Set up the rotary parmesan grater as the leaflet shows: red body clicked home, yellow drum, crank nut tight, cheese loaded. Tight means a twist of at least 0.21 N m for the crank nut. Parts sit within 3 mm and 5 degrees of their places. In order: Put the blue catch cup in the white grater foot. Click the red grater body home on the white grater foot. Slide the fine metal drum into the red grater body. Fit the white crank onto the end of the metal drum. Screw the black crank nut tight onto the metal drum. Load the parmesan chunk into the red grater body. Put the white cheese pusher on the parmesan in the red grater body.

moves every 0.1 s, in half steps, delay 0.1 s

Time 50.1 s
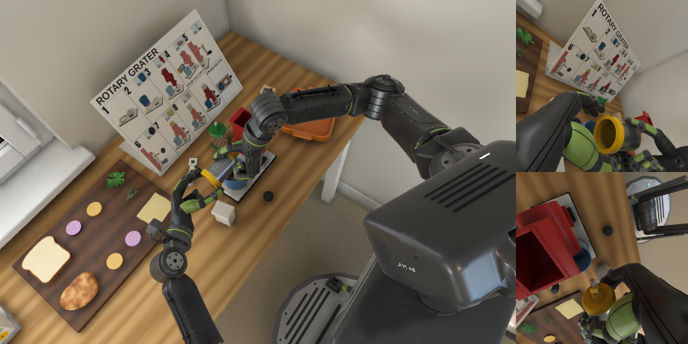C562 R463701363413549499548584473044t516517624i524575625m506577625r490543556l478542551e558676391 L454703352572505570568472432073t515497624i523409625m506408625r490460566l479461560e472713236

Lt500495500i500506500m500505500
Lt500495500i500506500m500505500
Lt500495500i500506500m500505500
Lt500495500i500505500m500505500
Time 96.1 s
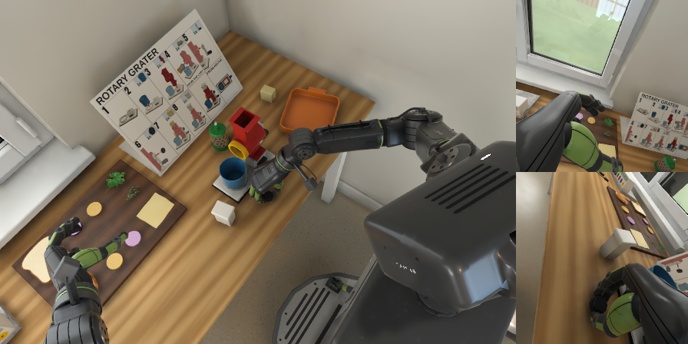C562 R489747363500600500406500465021t515528624i524565625m506564625r490540564l479539558e586695380 L415657305520558579597500475081t516502625i524405626m506405625r490460566l479461560e447682207

Rt502519494i498487496m500490496r500500497
Rt503520494r500500497l500500498
Rr500500497l500500498
Rt503521493i498487496m500490496l500500498
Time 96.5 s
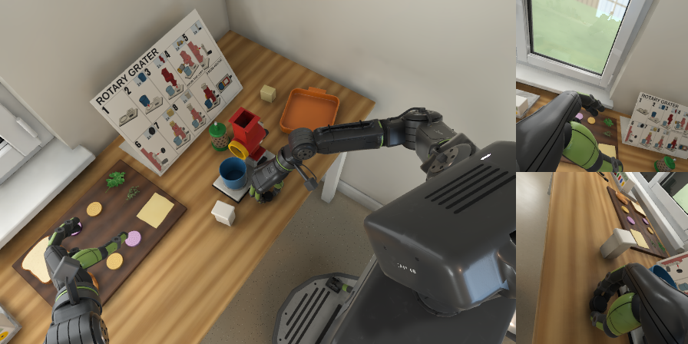C562 R489747363500600500406500465020t515529624i524565625m506563625r490540561l479540555e586695380 L415657305520558579597500475081t516502625i524405626m506405625r490460566l479461560e447682207

R503496501t503522493r500501497l500501498 L506498504
R505478502496502500500t503523492i497486496l500501498 L520496522
R512456508490504502500 L537498543502502499500
R521434519481508501500t503524492m499489496r499501499l500501499 L557514563507508497500
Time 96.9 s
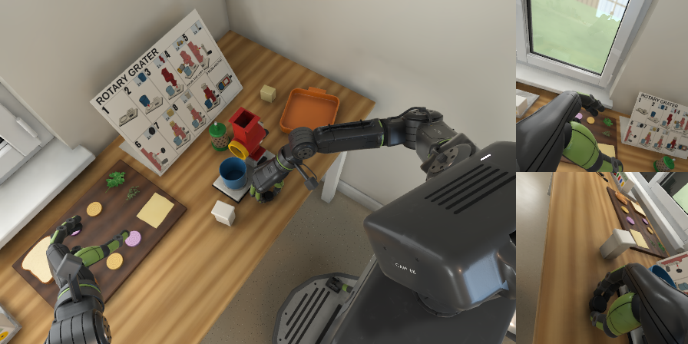C562 R489745363500600498406499466020t515528624i524564625m506563625r490541557l479540553e586695381 L416657307520558579597500475081t516502625i524405626m506405625r490460566l479461560e446682209

R528422530473514503500i498485495l500501499 L567534572514514496500
R531424539467518503500t503526490i498484494m499488495r500501499 L570550573517518495500
R534434544462520503500t504527490r500502499 L567560572519518494500
R532448550458520503500 L562568570521518493500
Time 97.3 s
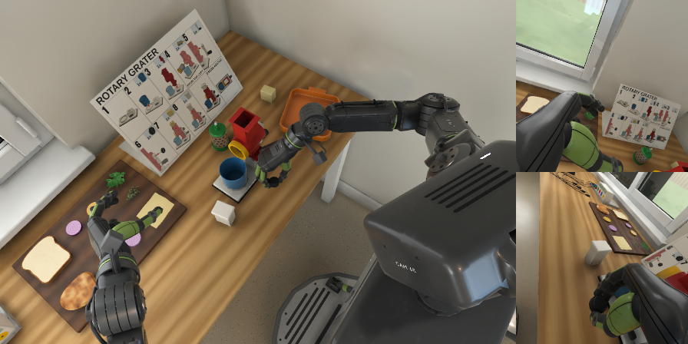C562 R494730368497598480403492476019t515528624i524564626m506562625r490542556l478541551e594687385 L429663322529550582594499467081t516502625i524405626m506405625r490460566l479461560e450691218

R531458552458520503500 L558570567521518493500
R529468553458522504500 L554574566519518494500
R527474554458522504500 L551576565517518495500
R525480555458522503500 L548578567517516493500
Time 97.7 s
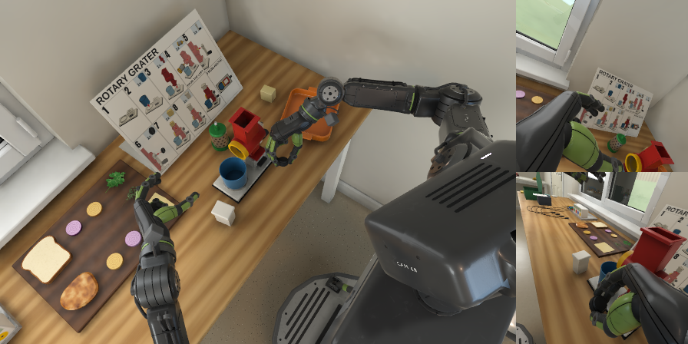C562 R501720378488587452401484495019t515529624i524564625m505562625r490543556l478542551e603681386 L443678337543536583589501454081t516502625i524405626m506405625r490460566l479461560e461704224

R521484554458520503500 L544578568515514494500
R518490553458520503500 L540578570514512496500
R515494552458522504500 L536576571512510497500
R513496551458522504500 L533576573509508496500
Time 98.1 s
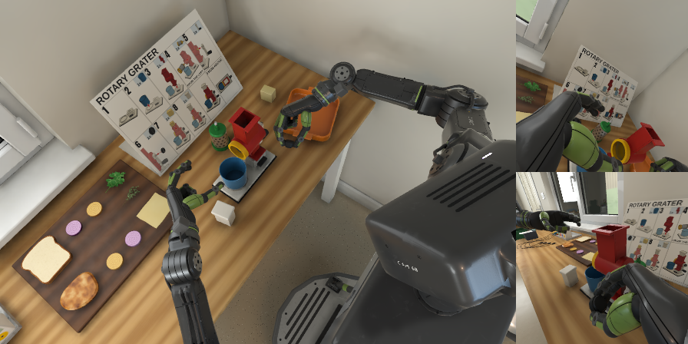C562 R505716390476567430403483516019t515529624i524564625m505562625r490543556l478542551e604683384 L454695353553524581583503444081t516502625i524405626m506405625r490460566l479461560e469710231

R508498549458522503500 L528572573507506497500
R500500548458522503500 L518558564
R495502545460520504500 L509542548e490488543
R489504541460520504500 L504522524
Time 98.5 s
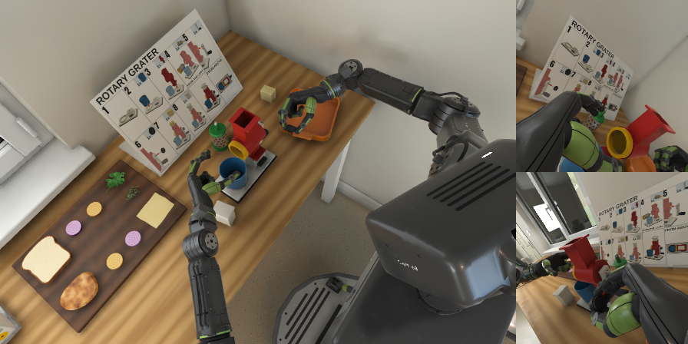C562 R507715401461541417408488537019t515529624i524564625m505562625r490543556l478542551e601688382 L460711369558519579580504441081t516502625i524405626m506405625r490460566l479461560e469710242

R479506537460520504500 L500506504
R466506532462520503500
R454506526464518502500 L500498496
R444504517471516503500
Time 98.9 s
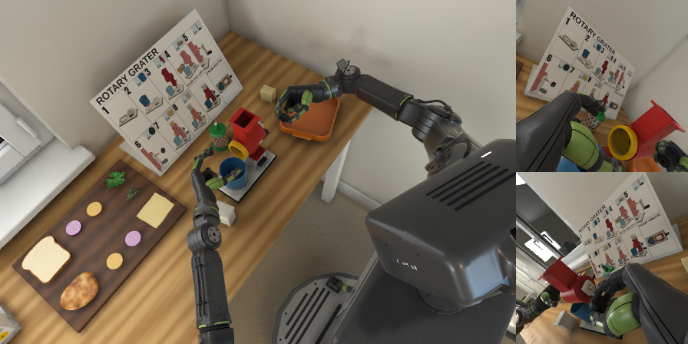C562 R502716410448514416415499553019t515529624i524564625m505562625r490543556l478542551e592693381 L461714372558519579580504441081t516502625i524405626m506405625r490460566l479461560e468709245

R444502506481512501500
R466498501491506499500
hold
R501498497
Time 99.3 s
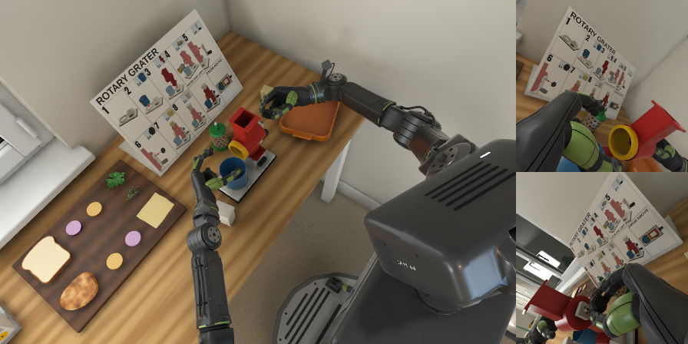C562 R491716413441500419420507559019t515529624i524564625m505562625r490543556l478542551e583697380 L461714372558519580580504441081t516502625i524405626m506405625r490460566l479461560e468709245

hold
hold
Rt503527490i497483494m501489495
R500496496
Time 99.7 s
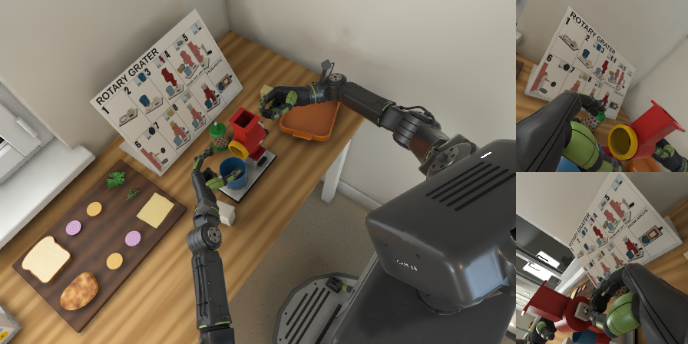C562 R491716413441500420420507559019t515529624i524564625m505562625r490543556l478542551e583697380 L461714372558519579580504441081t516502625i524405626m506405625r490460566l479461560e468709245

R500496494 L500496496
hold
hold
hold
L518500512499500498500
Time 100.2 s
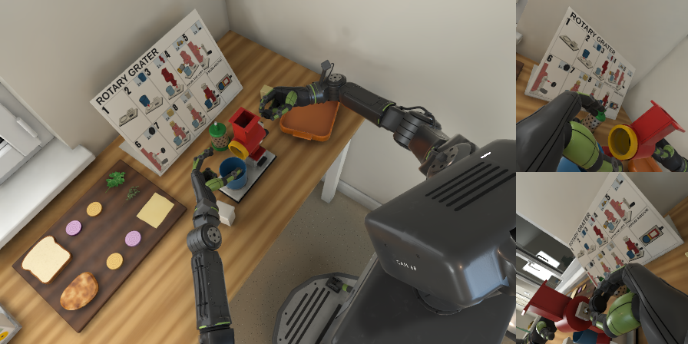C562 R491716413441500420420507559019t515528624i524564625m507562625r490543556l478542551e583697380 L461714372558519579580504441081t516502625i524405626m506405625r490460566l479461560e468709245

L532502525496500495500
R501496497 L535502531
L527502528
L519502518
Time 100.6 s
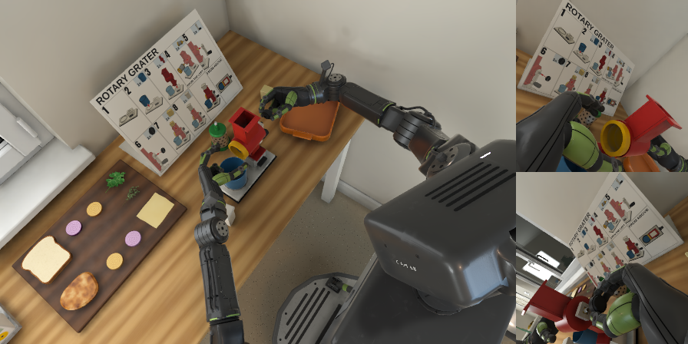C562 R491716413441500420420507559019t515528624i524564625m507562625r490543556l478542551e583697379 L466714377558519579580502441081t516502625i524405626m506405625r490460566l479461560e474711250

L511500511
L503500503
hold
hold
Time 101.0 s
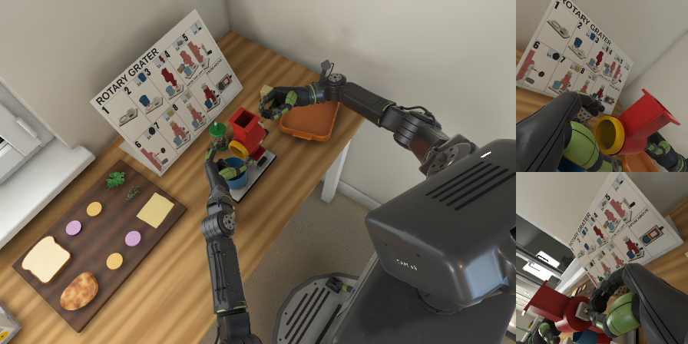C562 R491716413441500420420507559019t515528624i524564625m507562625r490543556l478542551e583697380 L469715380558520579580501441081t516502625i524405626m506405625r490460566l479461560e476712253

L501496497499500498500t499497500i500504500m500505500
hold
Li500504500m500505500
L501498497t500498499i500504500m500505500
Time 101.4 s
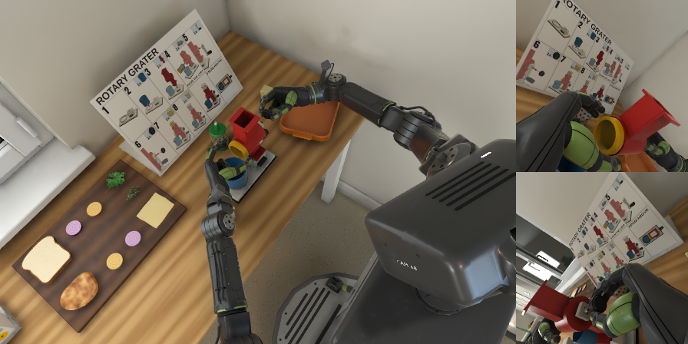C562 R491716413441500420420507559019t515528624i524564625m507562625r490543556l478542551e583697380 L469715380558519579580501441075t515499625i523409626m506409625r490460566l479461560e477712253

Lt500498499i500504500m500505500
Lt500497500i500504500m500505500
Lt500495500i500504500m500505500
Lt500494500i500504500m500505500
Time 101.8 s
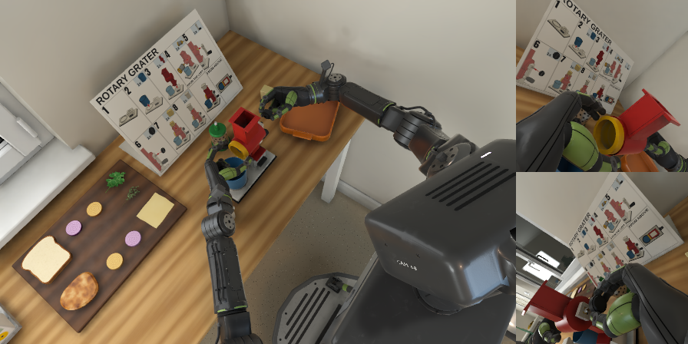C562 R491716413441500420420507559019t515528624i524564625m507562625r490543556l478542551e583697380 L469715380558519579580501441067t515496624i523414626m506415625r490460566l479461560e477712253

Rt504527490m499489496 Li500504500m500505500
Lt500495500i500505500m500505500
Lt500495500i500505500m500505500
Lt500499500i500505500m500499500
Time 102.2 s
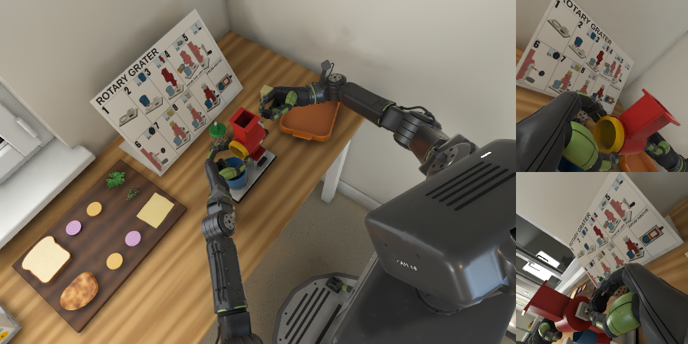C562 R491716413441500420420507559019t515529624i524564625m507562625r490543556l478542551e583697380 L469715380558519579580501441056t515491624i523419626m506420625r490460566l479461560e477712253

Li500505500m500499500
Lt500491500i500503500m500505499
Lt502473496i499511498m500513497r500500497l500500498
Lt503459490i498519496m499520494l501500497
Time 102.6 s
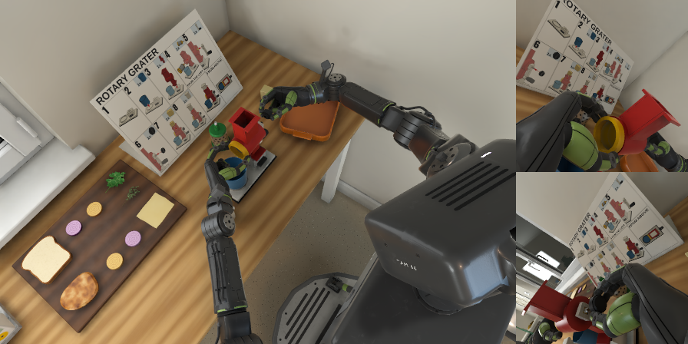C562 R491716413441500420420507559019t515529624i524564625m506562625r490543556l478542551e583697380 L469715380558519579580501441054t515490624i524421626m506421625r490460566l479461560e477712253

Lt504457487i498521495m499521493r500500497
Lt504456487i498523495m499523493r500500497l501499497
Lr500500497
L499498498t503457487r500500497l500500498
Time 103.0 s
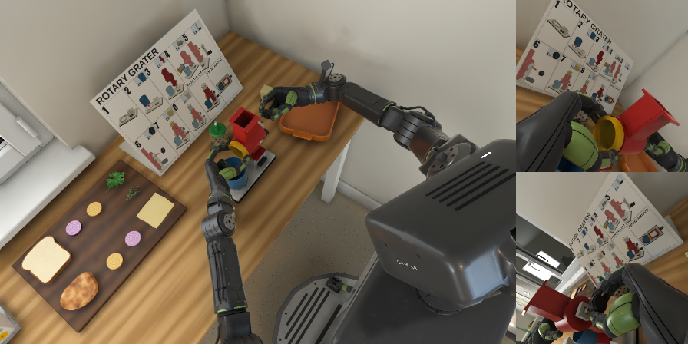C562 R491716413441500420420507559019t515529624i524564625m506562625r490543556l478542551e583697380 L469715380558519579580501441051t515487624i524422625m506422625r490460562l479460556e477712253

Lr500500497l500500498
R501496497500502500500
R499496492504504498500 L502500499r500499497l500499498
R500494485508508494500e536496498 L503500501
R499490481511512491500 L503502503
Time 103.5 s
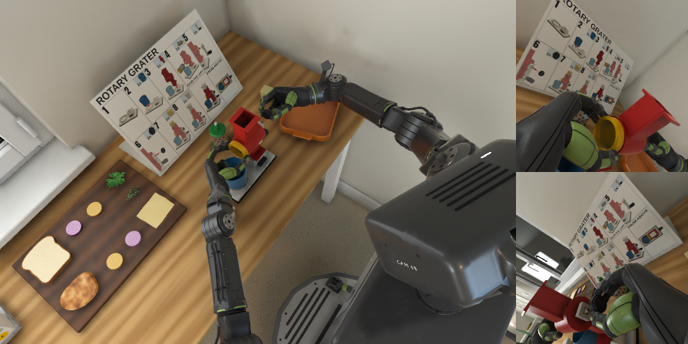C562 R491716413440501420421507560019t515529624i524564625m506562625r490543556l478542551e585697379 L469715380558519579580501441051t515488625i524422625m506422625r491460558l479460553e476712253

R500490478513514490500 L505504502r499499499l500499499
R499490481512514493500
R497492484508510494500
R496494484506506498500 Lm500522493r500498499
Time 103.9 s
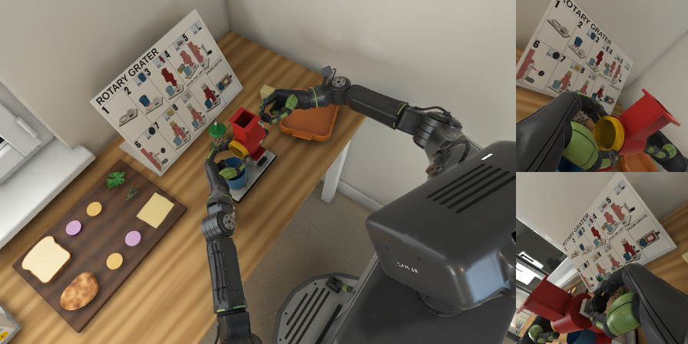C562 R490715409433512427427506568019t515529624i524564625m506562625r490543556l478542551e595695378 L469715380558519579580501441051t516488625i524422625m506422625r490459557l478459552e476711253

R494498485502502499500
R492500492498498501500
R491504495496496502500
R491506495495494504500 L506502504
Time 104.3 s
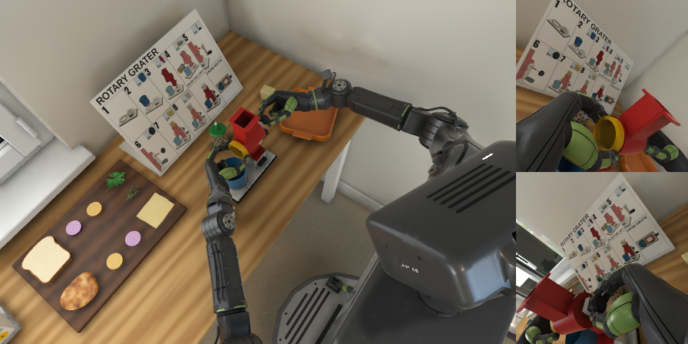C562 R489715407431515429429506570019t515529624i524564625m506562625r490543556l478542551e597695377 L469715380558519579580501441051t516488625i524422625m506422625r490457556l478458551e476711253

R491506495492490506500
R494502496489488509500
R495500493487486510500
R493500494489488509500
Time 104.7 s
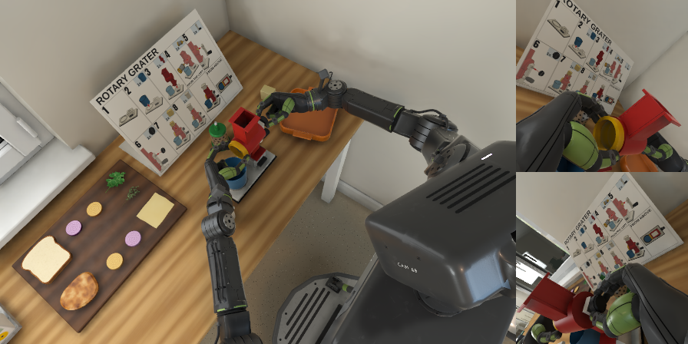C562 R488716407435507424425507565019t515529624i524564625m506562625r490543556l478542551e591697377 L469715380558519579581501441051t516488625i524423625m506422625r490457556l478458551e476711254

R494498492487490501500 Lt501456486
R495498489471494473500
R497498488454498443500e529442544
R498498490448498427500
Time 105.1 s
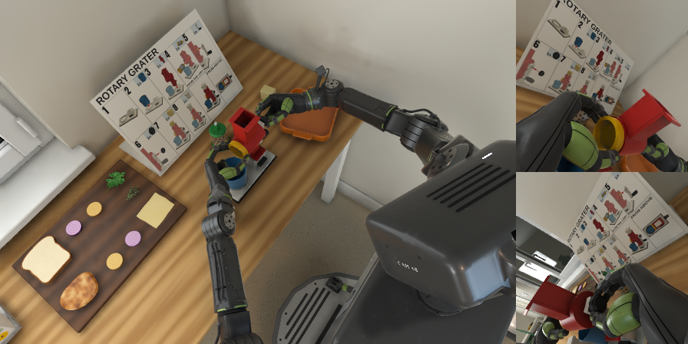C562 R487716407440499420421519559019t515529624i524564625m506562625r490543556l478542551e588696379 L469715380558519579581501441051t516488624i524423625m506423625r490457556l478458551e476711253

R498498490449498430500
R499498492468500455500
R499498492488500481500
hold
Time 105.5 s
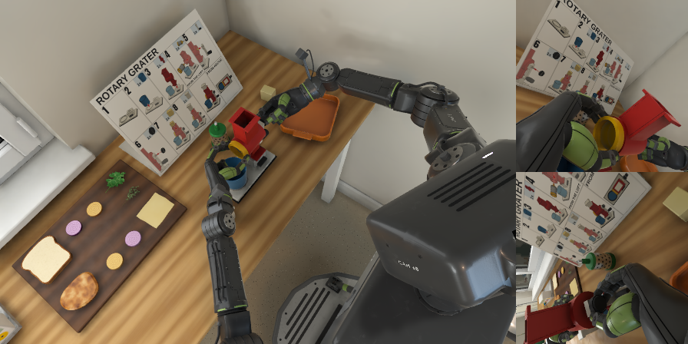C562 R488716407439499420441568544019t515528624i524564625m506561625r490543556l478542551e591683388 L469715380558519579581501441051t516488624i524423625m506423625r490457556l478458551e476711253

hold
R502498499
R506498504
R506498504
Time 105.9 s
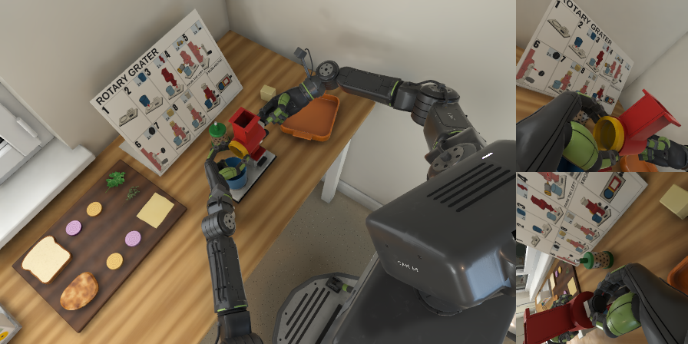C562 R488716407440500420443570543019t515528624i524564625m506562625r490543556l478542551e590683388 L469715380558519579581501441051t516488624i524423625m506422625r490457556l478458551e476711253

hold
hold
R502496499t503514496i498491497m500495498 Lt500456487
R498494494504498505500t500499500i500499500m500499500
R498494494525498533500t500498500i500502500m500502500
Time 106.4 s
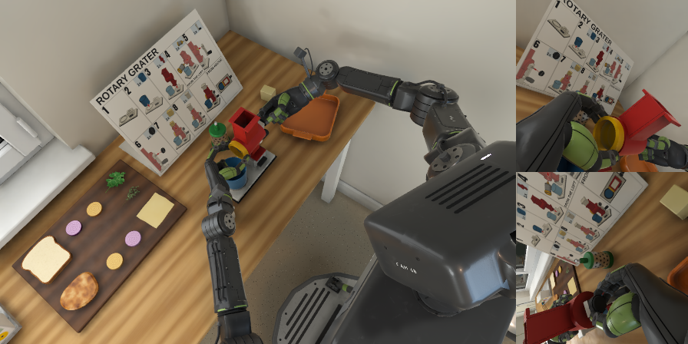C562 R488716407440500420442570543020t515528624i524564625m506562625r490543556l478542551e590683388 L469715380558519579581501441051t516488624i524423625m506423625r490457556l478458551e477711254

R498494494544498564500t500496500i500504500m500504500
R498496496555500579500t500494500i500507500m500509500r500499502l500499501
R499492498554502577500t500495500i500506500m500509500r500497503l500499504 L505504502
R500474500533502547500t500498500i500503500m500507500r500499505l500499503
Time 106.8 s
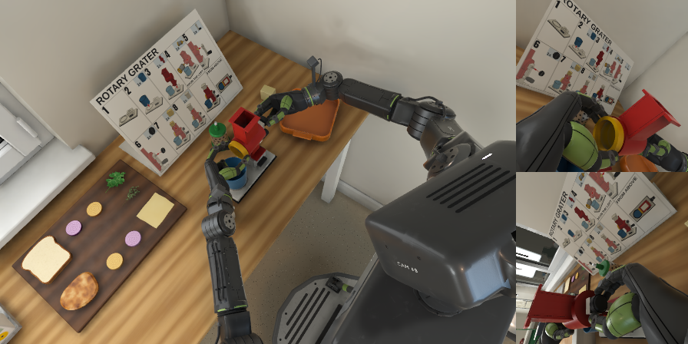C562 R488715406441499419422528556029t515524624i524569626m506568625r490543556l478541551e589693381 L469715380558519579581501441051t515488624i524423625m506422625r490457556l478458551e477711254

R501458497511500517500m500502500r500499503l501499505
R513478490t500501500i500499500m500499500r500501505
R523516482m500498500r500499505l500500503
R512556488500500500500l500500502
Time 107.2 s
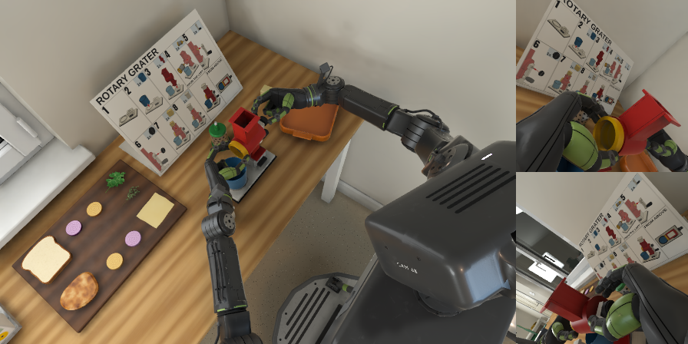C562 R489710406441499419419503559036t515522624i524572626m506573625r490541561l478540557e589698377 L469715380558519579581501441051t515488624i524423625m506422625r490457556l478458551e476711254

R497580499m499495499r500500502
R482562508m499492498r500500501
R470518517i498495499m500498499l501500501
R473460518
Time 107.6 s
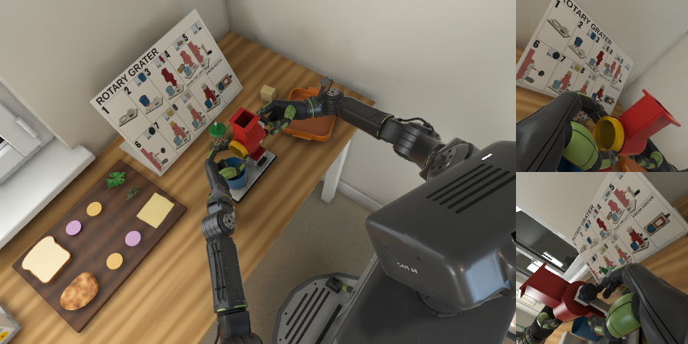C562 R488722406441499420420503559035t515522624i524572626m506571625r490541565l478540559e582701375 L469715380558519579581501441051t515489624i524423625m506423625r490457556l478458551e476711254

R485424511m500501501
R506418498l500499500
R521430487
R529486477t503504500
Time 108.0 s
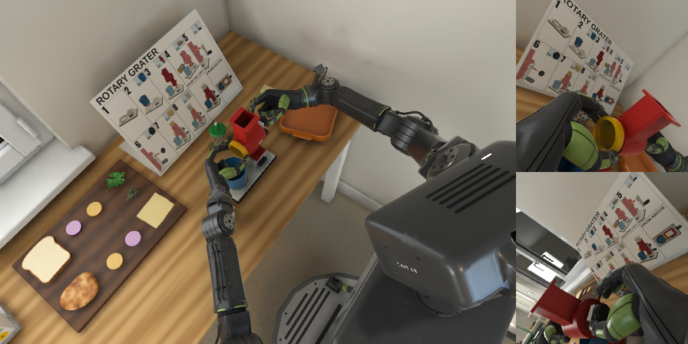C562 R485710408441499419419502559037t513519625i523571625m506572626r490540566l479539559e583698378 L469715380558519579581501441051t515488624i524423625m506422625r490457556l478458551e477711254

R527536478t501501500
R514572488
R497586499 L505504502
R482564508i500499500m499493498
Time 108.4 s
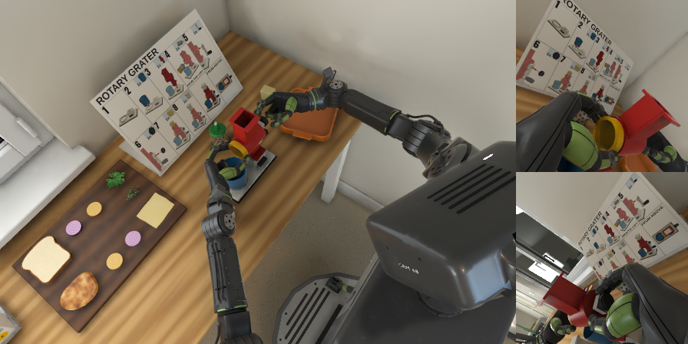C562 R490714405440499420420502560037t515522624i524573625m507577627r490540566l479539559e587701375 L469715380558519579581501441051t515488624i524423625m506422625r490457556l478458551e476711254

R472518516i499495500m500498499
R473460518i500499500
R484424509e522478521
R505418496
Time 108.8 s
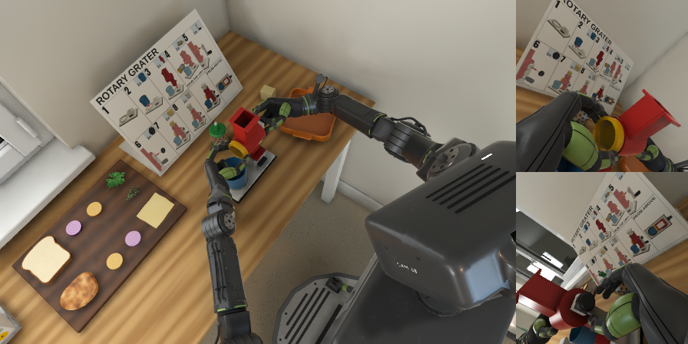C562 R485719408441499419419503559033t515522624i523571626m506571625r490540566l479539559e578701376 L469715380558519579581501441051t515489624i524423625m506423625r490457556l478458551e476711254

R520430485t506505500
R529486477
R527536478t500501500
R514572488
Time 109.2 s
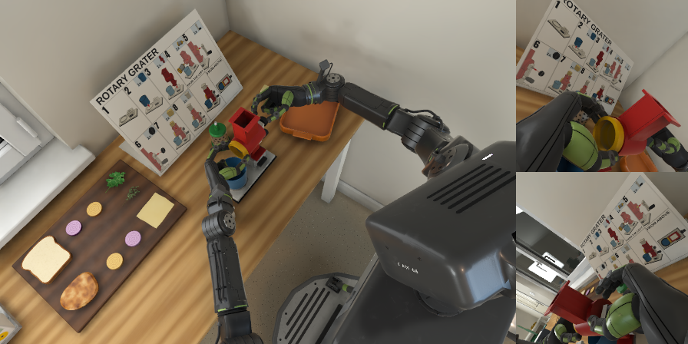C562 R488708406441500419419503559034t515522624i523571625m506571625r490540566l479539559e589698377 L469715380558519579581501441051t515488624i524423625m506422625r490457556l478458551e477711254

R499588498
R482564508
R470518517
R473460518
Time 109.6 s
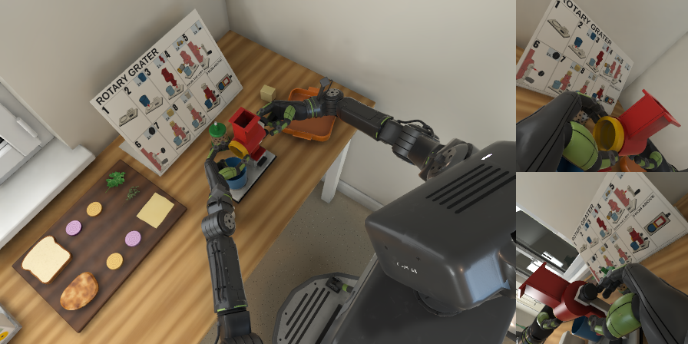C562 R488723406441499420420503559034t515522624i524572625m506571625r490540566l479539559e581702374 L469715380558519579581501441051t515489624i524423625m506423625r490457556l478458551e476711254

R485424511e522478521
R506418498e550478516 Lm500521494
R520430485t506505500
R529488477t503504500
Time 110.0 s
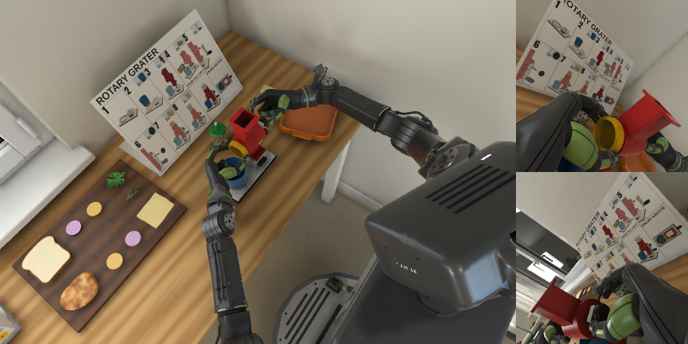C562 R485710408441499419419502559037t513519625i524571625m506571625r490540566l479539559e583698378 L469715380558519579581501441051t515488624i524423625m506422625r490457556l478458551e477712254

R529538477t501501500
R514572488
R497586499
R482562508
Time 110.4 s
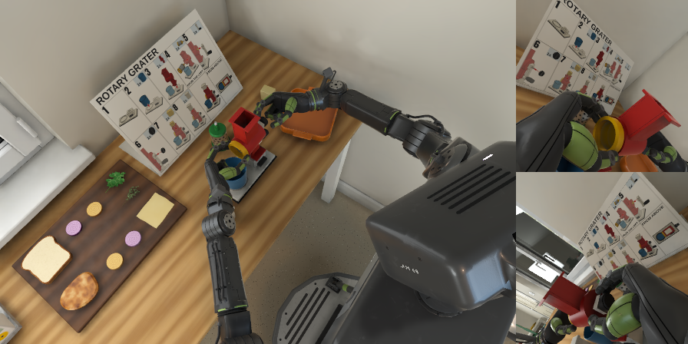C562 R490715405440499420420502560038t515522625i524573626m507578626r490540566l479539559e588701375 L469715380558519579581501441051t515488624i524423625m507422625r490457556l478458551e477711254

R472516516
R475462517
R485424511e520478522
R506418498
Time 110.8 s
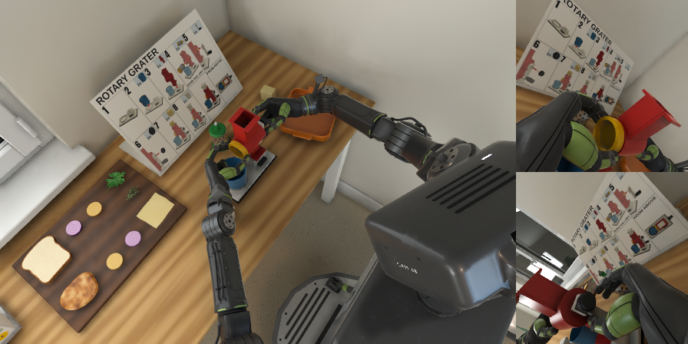C562 R485719408441499419419503559034t515522625i524571625m506571625r490540566l479539559e578701376 L469715380558519579581501441051t515489624i524423625m507423625r490457556l478458551e477711254

R520430485
R529488477
R527536478
R514572488
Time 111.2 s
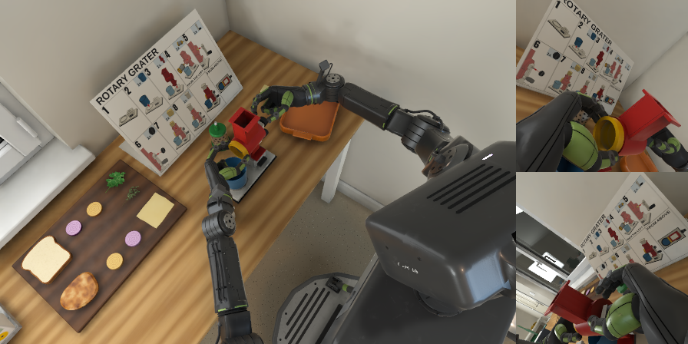C562 R488708406441500419420503559034t515522625i524571625m506571625r490540566l479539559e589698377 L469715380558519579581501441051t515488624i524423625m507422625r490457556l478458551e477712254

R497588499
R482562508
R472516516
R473460518 Lt502455486i497521495
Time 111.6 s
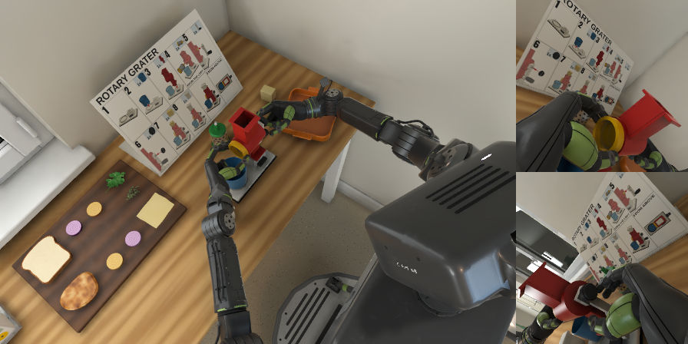C562 R488723405441499420420503559035t515522625i524572625m506571625r490540566l479539559e581702374 L469715380558519579581501441051t515489624i524423625m507423625r490457556l478458551e477712254

R485424511e519478520
R506420498e548478517
R521430487t506505500
R529486477
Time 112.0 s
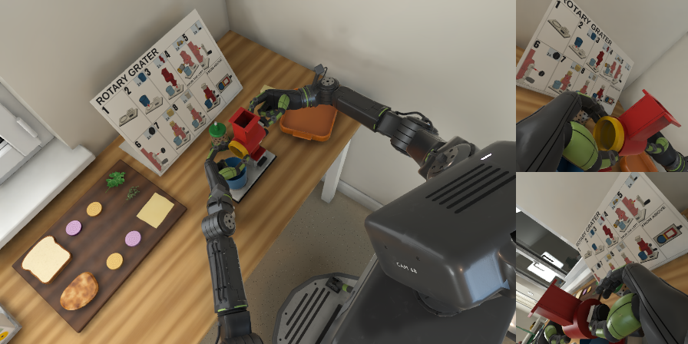C562 R485710408441499419419502559037t513519625i524571625m506571625r490540566l479539559e583698378 L469715380558519579581501441051t515488624i524423625m507422625r490457556l478458551e477712254

R529536477t500501500
R514572488
R497588499
R482564508m499493499
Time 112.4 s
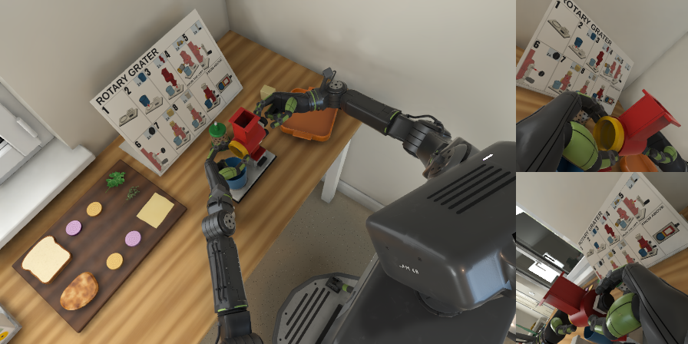C562 R490715405440499420420502560038t515522625i524573626m508578626r490540566l479539559e588701375 L469715380558519579581501441051t515488624i524423625m507422625r490457556l478458551e477711254

R472516516
R475458517
R484426509
R505430496m500501500e542482513
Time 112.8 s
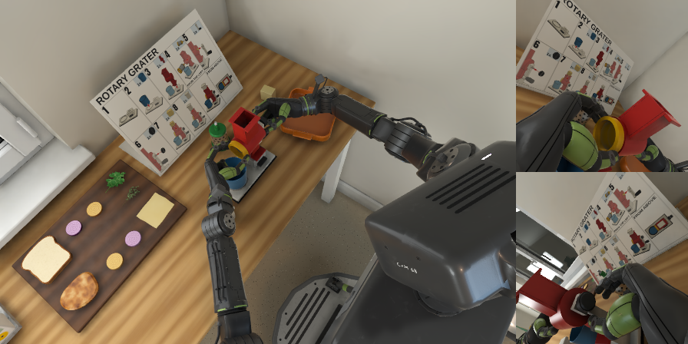C562 R485719408441499419419503559034t515522625i524571625m506571625r490540566l479539559e578701376 L469715380558519579581501441051t515489624i524423625m507423625r490457556l478458551e477712254

R517450489t506504500
R516500487t503504499
R508536492
R500534496
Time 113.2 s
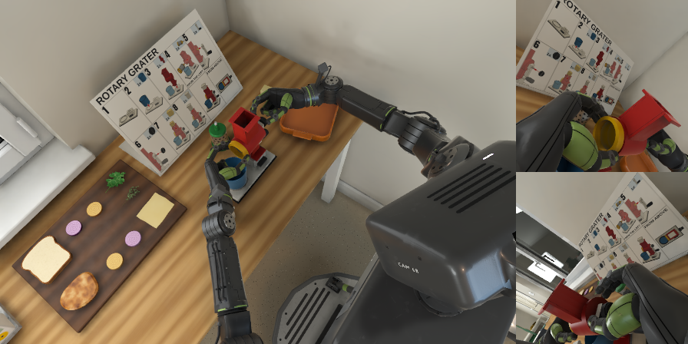C562 R487711406441499420420503559034t515522625i524571625m507572625r490540566l479539559e586699377 L469715380558519579581501441051t515488624i524423625m507422625r490457556l478458551e477711254

hold
hold
hold
R502498499
R502498499
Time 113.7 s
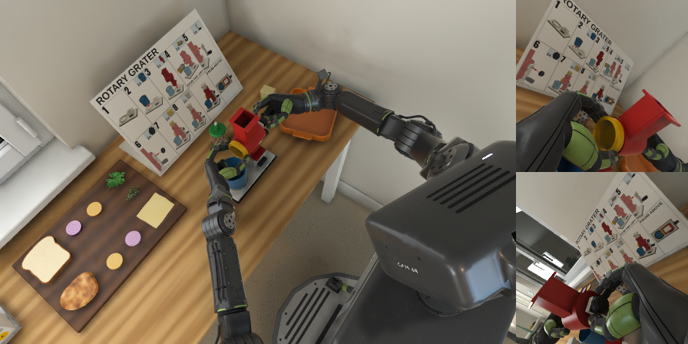C562 R487715406441499419419503559033t515523624i524571625m507572625r490540566l479539559e584700376 L469715380558519579581501441051t515489624i524423625m507423625r490457556l478458551e477711254

R503498501
R503500501
hold
hold
hold
